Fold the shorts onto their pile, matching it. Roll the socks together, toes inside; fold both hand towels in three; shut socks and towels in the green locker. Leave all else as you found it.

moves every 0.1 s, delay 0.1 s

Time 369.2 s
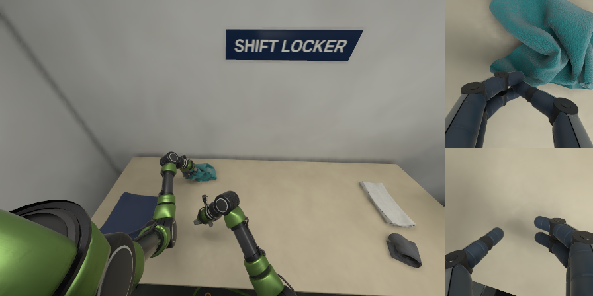C541 R482682326488597523592502539040t500471646i512528647m488528647e546656249 L448693402501597524596492527000t500501641i512498643m488496644e444648299 E515542

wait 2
Lt500491495i500508496m500509495
L500499500501501501500t500505502i500496501m500498500
L500499501501502501500t500513504i500489503m500491502
L500498501501503501500t500513504m500491502
Lt500512503i500490502m500490502
L500498500501502501500m500494501
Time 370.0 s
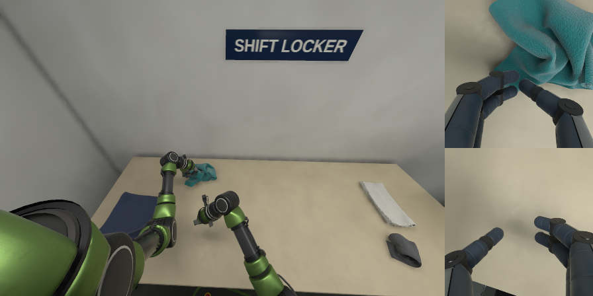C541 R482682326488597523592502539040t500471646i512528647m488528647e546656249 L448693403500597525597493525007t500513645i512489646m488489646e444648300 E515542

L499498501501502501500t500506500i500493500m500493500
L499498501501502501500
L500498501501503500500t500505500i500494500m500494500
L500499500t500505500
L500499500501503501500t500506500i500495500m500495500
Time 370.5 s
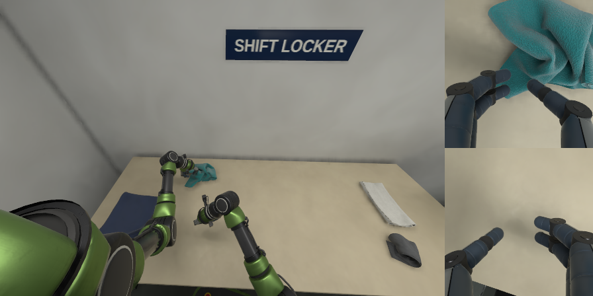C541 R482682326488597523592502539040t500471646i512528647m488528647e546656249 L448692404501597526597494522024t500521645i512480647m488480647e444647300 E515542

L500499500i500496500m500496500
L500498501501502501500t500505500i500495500m500495500
L500498500500502501500t500504500i500495500m500495500
L500498500500502500500t500505500i500495500m500495500
L500499500500503501500t500504500i500495500m500495500
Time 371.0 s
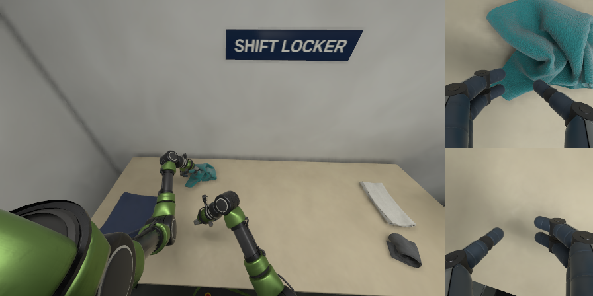C541 R482682326488597523592502539040t500471646i512528647m488528647e546656249 L447692404500596526598495519038t500528645i512473647m488473647e444647301 E515542

L500499501t500505500i500495500m500495500
L500498501501503501500t500504500i500496500m500496500
L500498501t500505500i500495500m500495500
L500498500501502500500
hold
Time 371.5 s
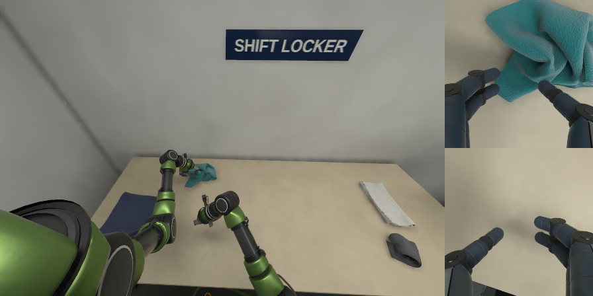C541 R482682326488597523592502539040t500471646i512528647m488528647e546656249 L447692405500596527599495515052t500535645i512466647m488466647e443646302 E515542

L500499499501501500500
hold
hold
hold
L500502496497502500500t500499500i500501500m500501500
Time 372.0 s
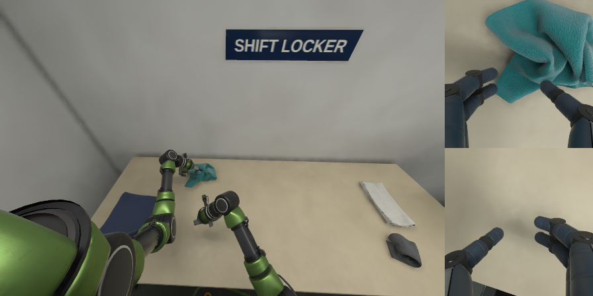C541 R482682326488597523592502539040t500471646i512528647m488528647e546656249 L447692405501596528599495514055t500537645i512465647m488465647e443647302 E515542

L499506493494505500500t500495499i500504499m500504499
L499509491491507500500t500497500i500504500m500503500
L498510491491507500500t500495500i500504500m500504500
L499510491490507500500t500487497i500510498m500511498
L498510490490508500500t500496500i500505500m500505500
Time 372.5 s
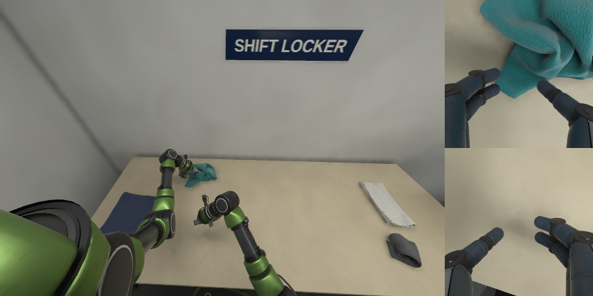C541 R482682326488597523592502539040t500471646i512528647m488528647e546656249 L446696402503598517600496506041t500529645i512471646m488471646e442644306 E515542

L499510490490508499500i500501500m500500501
L498510490491508499500t500496500i500504500m500503500
L499510491491507500500t500499501i500502501m500502501
L499510492491507500500t500494499i500505499m500506499
L499511494493505500500t500486496i500511497m500512497
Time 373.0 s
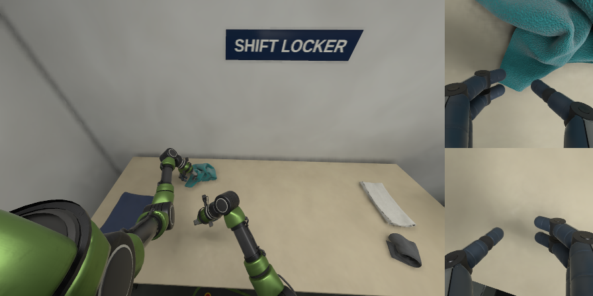C541 R482682326488597523592502539040t500471646i512528647m488528647e546656249 L446701398505600503600495496031t500524645i512476646m488476646e441639312 E515542

L499511495t500498500i500502500m500502500
L500511496t500505502i500497501m500497501
L500510498i500494502
L501511499t500505501
L501510499
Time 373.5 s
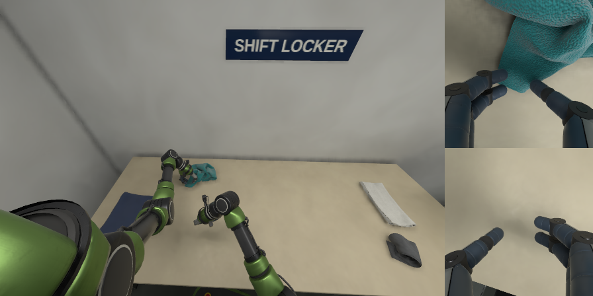C541 R482682326488597523592502539040t500471646i512528647m488528647e546656249 L445706397505600499600495494030t500524645i512476646m488477646e440638314 E515542

L501507499
hold
hold
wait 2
L501500498
L501501498
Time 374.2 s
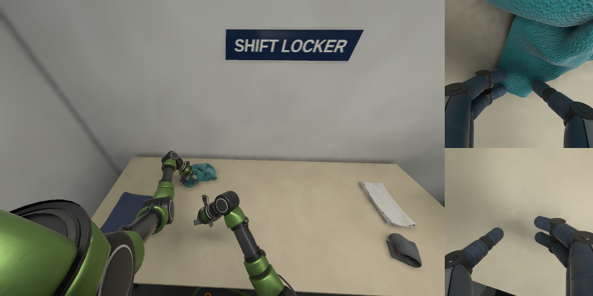C541 R482682326488597523592502539040t500471646i512528647m488528647e546656249 L445708397505600500600495494032t500525645i512476647m488477646e440637315 E515542

L501502499
hold
L500501499
hold
L500501498
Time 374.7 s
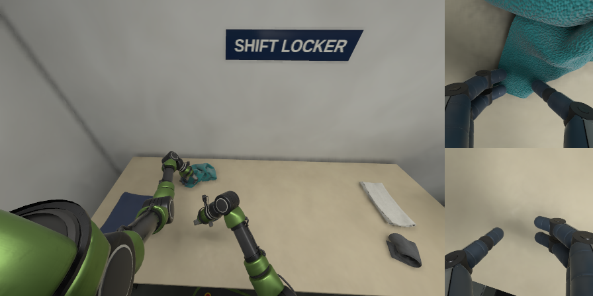C541 R482682326488597523592502539040t500471646i512528647m488528647e546656249 L445709397505600499600495494032t500525645i512476647m488477646e440637315 E515542

hold
L501501499
L501501499
hold
L501501499
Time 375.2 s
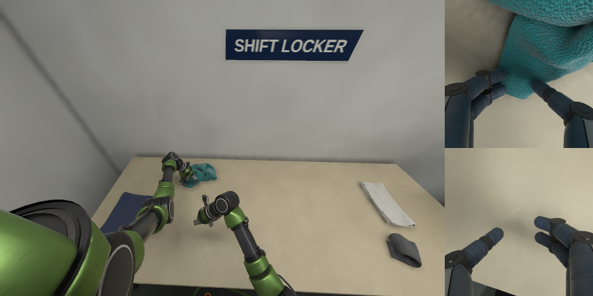C541 R482682326488597523592502539040t500471646i512528647m488528647e546656249 L445710397505600499600495494032t500525645i512476647m488477646e440637315 E515542

L501501499
L501501499
L501502499
Lt500500501
Lm500499501
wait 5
Lt500497499i500501500m500502500
Lt500493498i500504499m500505499
Lt500489497i500507498m500508498
Lt500490497i500507498m500507498
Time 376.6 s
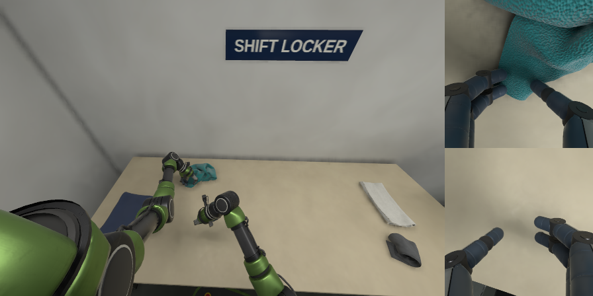C541 R482682326488597523592502539040t500471646i512528647m488528647e546656249 L445710398505600500600495494025t500521645i512478646m488479646e440637316 E515542

Lt500488495i500510497m500510497
L501501498t500491497i500509498
L501501498t500496499i500505499m500504499
L501501498t500501502i500500501m500500501
Lt500503503i500498502m500498502
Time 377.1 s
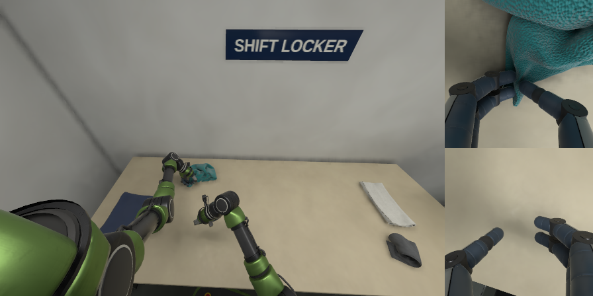C541 R482682326488597523592502539040t500471646i512528647m488528647e546656249 L445711398505600500600495494005t500510642i512487644m488488644e440637316 E515542

L500501498t500504503i500497502m500498502
L500502498
Lt500504502
Li500498501m500498501
Lt500505502i500497501m500496501
L501502498t500504502m500497502
Lt500500501i500500501m500500501
Lt500497499i500503500m500503500
L501502498t500496499
Lt500492497i500507498m500507498
Lt500490496i500508497m500508497
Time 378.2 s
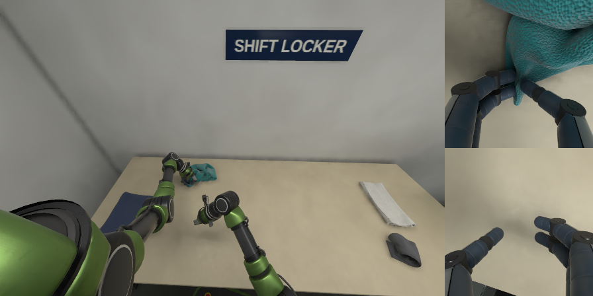C541 R482682326488597523592502539040t500471646i512528647m488528647e546656249 L445711398505600500600495494003t500509643i512488645m488490645e440637316 E515542

Lt500485493i500512495m500512495
Lt500485492i500512495m500513495
Lt500485492i500512495
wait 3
L501502498
hold
hold
R509498500501505501500 L502495497502499500500
R517497502502510501500 L502489497504498500500
R524496502502514502500 L503483496505498501500i500512495
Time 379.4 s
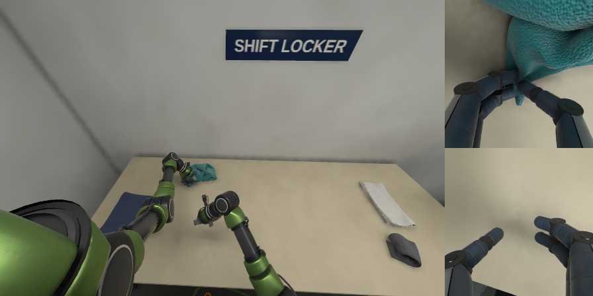C541 R483682326488597523593503536040t500471646i512528647m488528647e547656248 L446710397505600501600495494000t500506642i512491644m488492644e441638314 E515542

R526495502503515502500 L504479497506497501500m500513494
R526495502503516502500 L504479497506497501500
R526496503503516502500 L504479497506497500500
R526496503502516502500 L503480498505498500500
R526496503502515502500 L503480498505498501500
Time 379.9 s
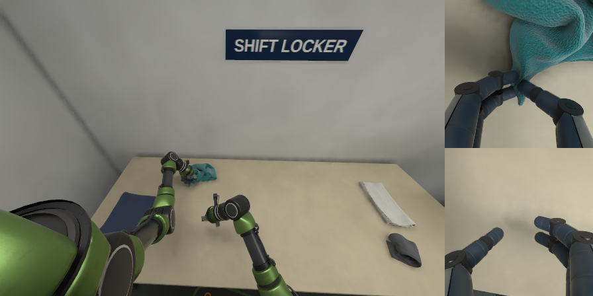C541 R493680328491595529599505515040t500471646i512528647m488528647e551658241 L447702397504600509600496498000t500506642i512492644m488492644e442644307 E515542

R527496503503516502500 L503480498505497501500
R526496503503516502500 L504480497506497501500
R526496502503516502500 L504479497506497500500
R526495503503515502500 L504479497506497500500
R526496502503515502500 L503479498506497501500
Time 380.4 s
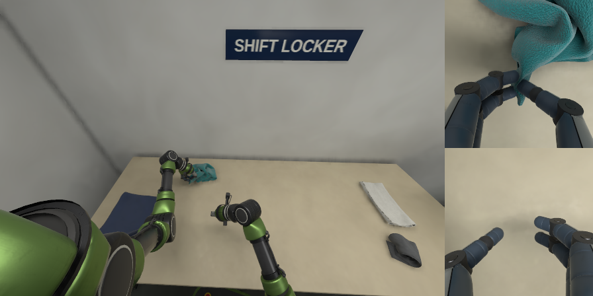C541 R504679330495594533599508493040t500471646i512528647m488528647e555659235 L448694397503599517600497501000t500506642i512492644m488492644e443647301 E515542

R526496503503515502500 L503480498506497501500
R525496502503516502500 L504478497505498501500
R525495502503515502500 L505476497506498500500
R525495501503511501500 L507472496506497500500
R524494501504506501500 L508469496508497499500
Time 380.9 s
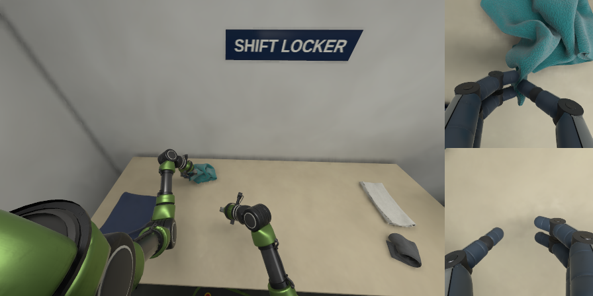C541 R515677332500593537595511472040t500471646i512528647m488528647e557659229 L449685396501597525600498505000t500506642i512492644m488492644e444649297 E515542

R524493501504503500500 L509464496508497498500
R523493500504501500500 L510462496509497498500
R523492500504501500500 L510460496508496498500
R523492500504501500500 L510460496509496498500
R523492499504501500500 L510460496508496498500
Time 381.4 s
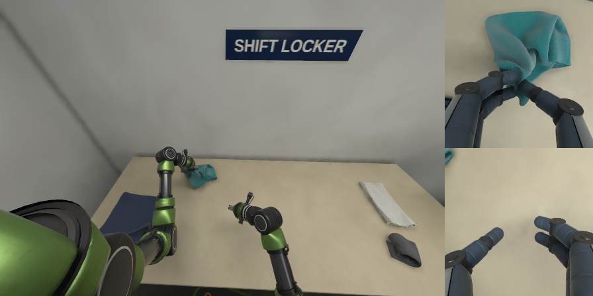C541 R524674333501591542594514469040t500471646i512528647m488528647e558659225 L453670395501593536599495510000t500506642i512492644m488492644e446651294 E515542

R523492499505501500500 L511461496509497498500
R523493499505501500500 L511460496509497498500
R523492500505500500500 L511461496509497498500
R523492500504500500500 L510460496509497498500
R523492500504501500500 L510461496508497498500
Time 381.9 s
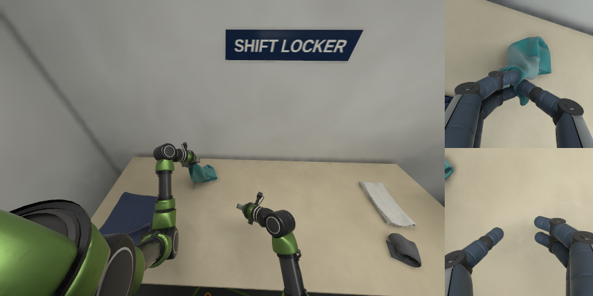C541 R534671333501588548594516469040t500471646i512528647m488528647e558659222 L457654395502588548599491514000t500506642i512492644m488492644e447652292 E515542

R523492500504501500500 L510460496508497498500
R522493499504501500500 L511460496509497498500
R522493499504501500500 L511460495509496498500
R520493499504501500500 L511460495509496498500
R518494500504500499500 L512460494508497498500
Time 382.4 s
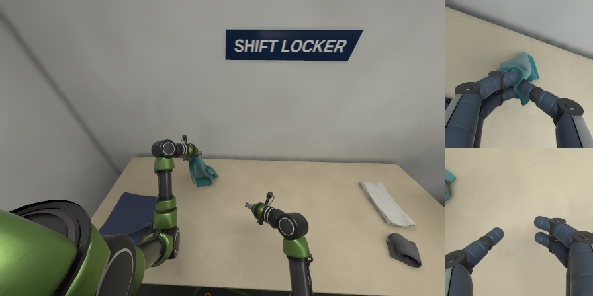C541 R543668334501585553593518469040t500471646i512528647m488528647e557659219 L461638394501581558598486517000t500506642i512492644m488492644e448651293 E515542

R516494500504499499500 L512461494507498498500
R514495500504499499500 L513461493507499498500
R513495500504499499500 L513461493506499498500
R512496500503499498500 L513460492507499498500
R512496500503498498500 L513460492507499498500
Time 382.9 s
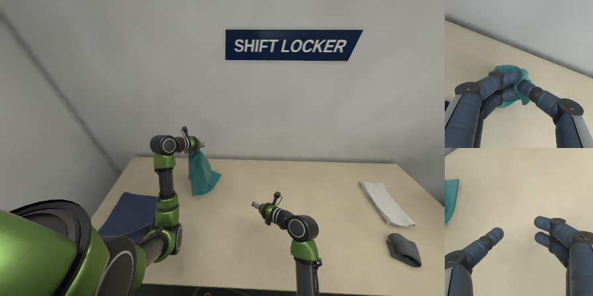C541 R549666334501582558594519471040t500471646i512528647m488528647e557659218 L466621392502575566597482518000t500506642i512492644m488492644e450649298 E515542

R512496500503498498500 L512460492507499498500
R511496501504498499500 L513460492506499498500
R511496501504499499500 L513460492506499499500
R511496500503499499500 L513460492506498499500
R511496500503499499500 L513461492507498499500
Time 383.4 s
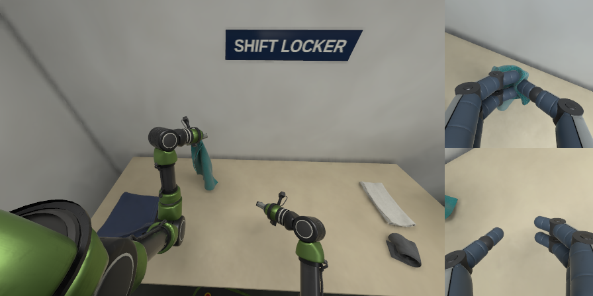C541 R554664335502579562595519474040t500471646i512528647m488528647e556659218 L472605389502569573596478518000t500506642i512492644m488492644e453646305 E515542

R512496500503499498500 L513460492507499498500
R511496500504498499500 L513461492507499498500
R512496500504498498500 L513460492507499498500
R511496500 L513461492506499498500
R511496500503499499500 L513462493506499498500
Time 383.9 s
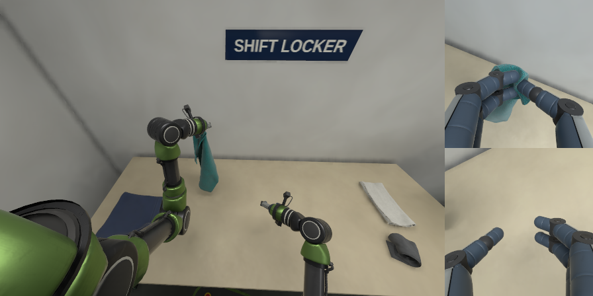C541 R559663335502576565596518477040t500471646i512528647m488528647e555659218 L477589386502561579595474517000t500506642i512492644m488492644e457640313 E515542

L509473494504499499500
hold
R501499499 L501494498
L499498499
hold
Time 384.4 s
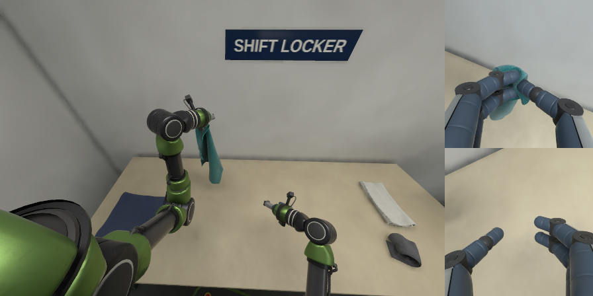C541 R561662336501574567596518478040t500471646i512528647m488528647e555659219 L480580385502558582595472517000t500506642i512492644m488492644e459636317 E515542

hold
hold
hold
hold
L499500499
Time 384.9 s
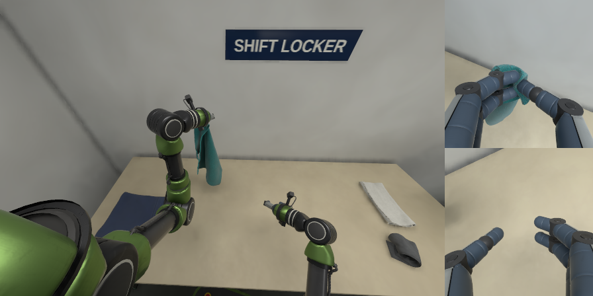C541 R561662336502574567596518478040t500471646i512528647m488528647e555659219 L480580385502558582595472517000t500506642i512492644m488492644e459636316 E515542

hold
hold
hold
hold
hold
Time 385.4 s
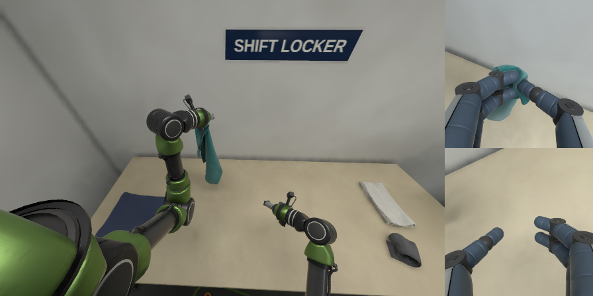C541 R561662336502574567596518478040t500471646i512528647m488528647e555659219 L480580385502558582595472517000t500506642i512492644m488492644e459637316 E515542

hold
hold
hold
hold
hold
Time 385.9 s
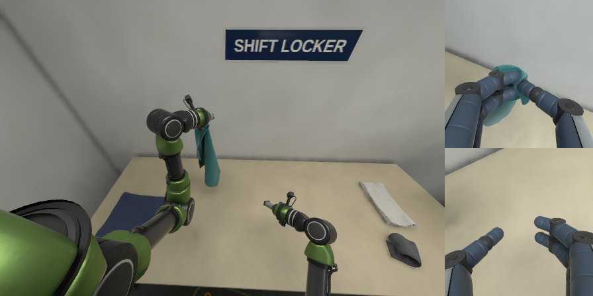C541 R561662336502574567596518478040t500471646i512528647m488528647e555659219 L480580385502558582595472517000t500506642i512492644m488492644e459637316 E515542

hold
hold
hold
hold
hold
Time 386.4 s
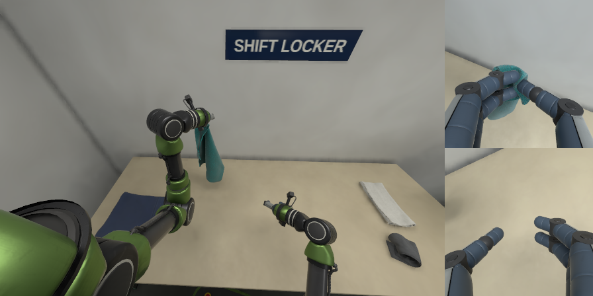C541 R561662336502574567596518478040t500471646i512528647m488528647e555659219 L480580385502558582595472517000t500506642i512492644m488492644e459637316 E515542

hold
hold
hold
hold
hold
